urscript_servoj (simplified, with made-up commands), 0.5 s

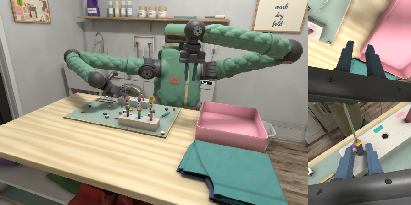R joints -25 99 25 127 150 -91 -100, 425 -363 932, -60 56 -57, 67 74 3, 23. L joints 114 30 -86 107 -65 98 -100, 641 -6 1104, 0 0 -100, 0 100 0, 24. Torso joints 478. Camera 1542 -135 1322, -93 -3 -36, -5 100 3
right: servoj([-0.4444, 1.7249, 0.4289, 2.2248, 2.6231, -1.5968, -1.7498])
right: rq_move(203)
left: servoj([1.9930, 0.5161, -1.5055, 1.8724, -1.1403, 1.7091, -1.7425])
left: rq_move(200)
set_torso([0.478])

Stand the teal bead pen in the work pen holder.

right: servoj([-0.3198, 1.6996, 0.4767, 2.1765, 2.6136, -1.7234, -1.6705])
left: servoj([1.8967, 0.4311, -1.5296, 1.8769, -1.1044, 1.7222, -1.8908])
